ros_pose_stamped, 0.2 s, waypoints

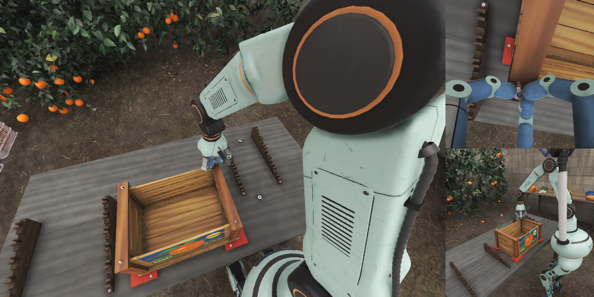R 395 104 181, 0 -1 -100, 30 95 -1, 10, tips 0 -13 132, 13 6 128, -4 12 131. Base. Head -18 52. Camera 44 186 721, 59 -20 -79, -32 -95 0
pose: {position: {x: 0.3947, y: 0.1037, z: 0.1812}, orientation: {x: 0.152, y: 0.988, z: -0.004, w: 0.001}}
gripper: {position: 0.0104}
thumb: {thumb_x: 0.0000, thumb_y: -0.0132, thumb_z: 0.1322}
index: {index_x: 0.0129, index_y: 0.0057, index_z: 0.1282}
middle: {middle_x: -0.0040, middle_y: 0.0116, middle_z: 0.1311}
base: {forward: 0.0000, left: 0.0000, turn_left: 0.000}
head: {pan: -0.322, tilt: 0.905}

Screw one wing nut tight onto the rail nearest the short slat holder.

pose: {position: {x: 0.3937, y: 0.1041, z: 0.1816}, orientation: {x: 0.377, y: 0.926, z: 0.000, w: 0.001}}
gripper: {position: 0.0000}
thumb: {thumb_x: 0.0000, thumb_y: 0.0058, thumb_z: 0.1172}
index: {index_x: -0.0060, index_y: -0.0035, index_z: 0.1136}
middle: {middle_x: 0.0137, middle_y: -0.0084, middle_z: 0.1082}
base: {forward: -0.0001, left: -0.0001, turn_left: 0.000}
head: {pan: -0.321, tilt: 0.905}
